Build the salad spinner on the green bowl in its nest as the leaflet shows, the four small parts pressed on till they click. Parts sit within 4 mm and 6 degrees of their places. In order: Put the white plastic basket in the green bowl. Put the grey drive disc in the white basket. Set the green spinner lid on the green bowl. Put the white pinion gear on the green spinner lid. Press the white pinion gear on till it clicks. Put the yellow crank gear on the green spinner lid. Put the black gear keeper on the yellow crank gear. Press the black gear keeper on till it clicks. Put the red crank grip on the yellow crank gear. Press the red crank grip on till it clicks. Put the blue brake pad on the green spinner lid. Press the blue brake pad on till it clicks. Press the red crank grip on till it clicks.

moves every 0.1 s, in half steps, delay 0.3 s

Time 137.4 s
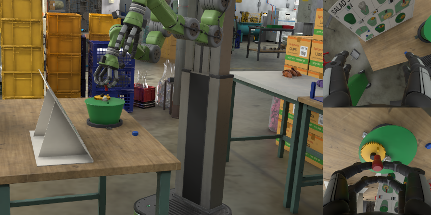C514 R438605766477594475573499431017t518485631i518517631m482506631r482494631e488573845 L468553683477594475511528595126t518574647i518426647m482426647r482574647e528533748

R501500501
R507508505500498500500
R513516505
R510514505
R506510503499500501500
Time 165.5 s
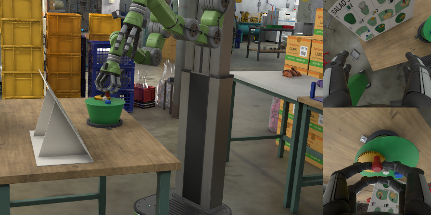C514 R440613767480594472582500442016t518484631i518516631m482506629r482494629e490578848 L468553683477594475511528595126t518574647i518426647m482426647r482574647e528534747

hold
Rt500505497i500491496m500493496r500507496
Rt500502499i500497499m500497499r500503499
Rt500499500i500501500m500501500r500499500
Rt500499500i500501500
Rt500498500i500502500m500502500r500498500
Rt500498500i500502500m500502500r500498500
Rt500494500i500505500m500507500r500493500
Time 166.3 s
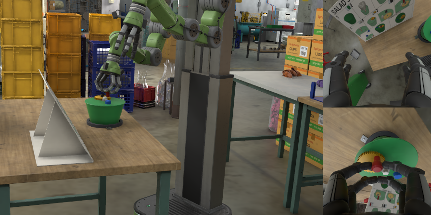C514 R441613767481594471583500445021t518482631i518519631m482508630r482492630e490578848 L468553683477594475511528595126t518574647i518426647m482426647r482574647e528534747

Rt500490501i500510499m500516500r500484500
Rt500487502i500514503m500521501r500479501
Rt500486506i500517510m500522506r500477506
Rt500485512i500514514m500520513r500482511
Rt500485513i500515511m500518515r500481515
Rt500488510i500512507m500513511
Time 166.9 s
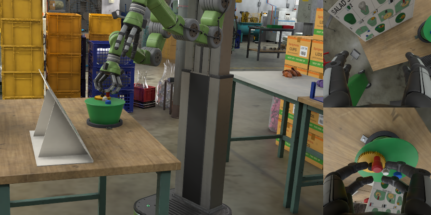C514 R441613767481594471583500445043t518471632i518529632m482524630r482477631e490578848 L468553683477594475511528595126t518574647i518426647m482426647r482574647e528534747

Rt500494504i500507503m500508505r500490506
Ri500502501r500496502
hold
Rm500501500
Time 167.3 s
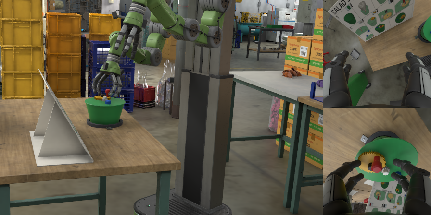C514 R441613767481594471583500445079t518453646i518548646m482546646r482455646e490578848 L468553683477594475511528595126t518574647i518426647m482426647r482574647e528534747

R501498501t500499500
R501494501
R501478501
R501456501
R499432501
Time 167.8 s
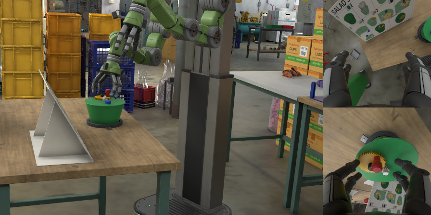C514 R441613767481594471583500445080t518452647i518548646m482548647r482452647e490578848 L468553683477594475511528595126t518574647i518426647m482426647r482574647e528534747

R499414501
R501404501
R501404501
R501414501
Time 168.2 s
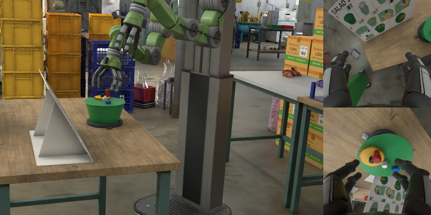C514 R440602767481594471583500445080t518452647i518548646m482548647r482452647e488574844 L468553683477594475511528595126t518574647i518426647m482426647r482574647e528534747

R500428503
R500444503
R501458501
R501478501e497478497 Le499502499
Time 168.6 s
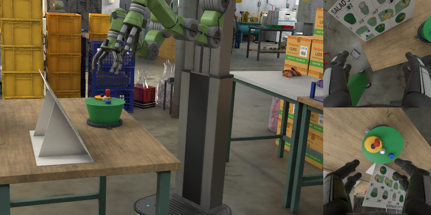C514 R440582767481594471583500445081t518452647i518548646m482548647r482452647e485566839 L468553683477594475511528595126t518574647i518426647m482426647r482574647e528534747

hold
hold
hold
hold
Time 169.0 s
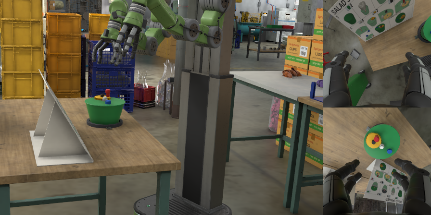C514 R440575767482594471584500445081t518452647i518548646m482548647r482452647e484562838 L468553683477594475511528595126t518574647i518426647m482426647r482574647e528534747

hold
hold
hold
hold
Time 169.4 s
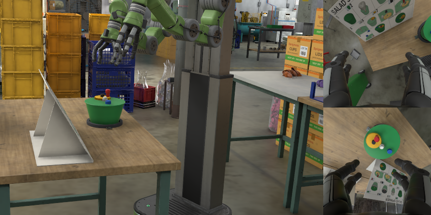C514 R440575767481594471583500445080t518452647i518548646m482548647r482452647e484562838 L468553683477594475511528595126t518574647i518426647m482426647r482574647e528534747

hold
hold
hold
hold
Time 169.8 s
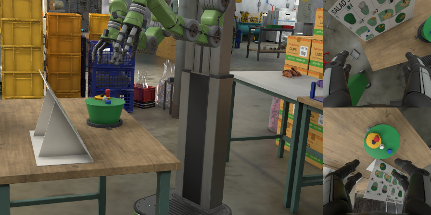C514 R440575767481594471583500445080t518452647i518548646m482548647r482452647e484562838 L468553683477594475511528595126t518574647i518426647m482426647r482574647e528534747

hold
hold
hold
hold
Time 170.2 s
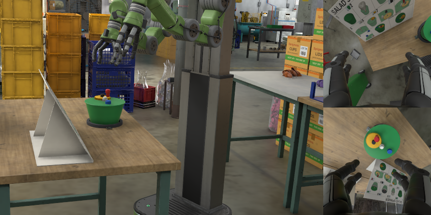C514 R440575767481594471583500445080t518452647i518548646m482548647r482452647e484562838 L468553683477594475511528595126t518574647i518426647m482426647r482574647e528534747

done
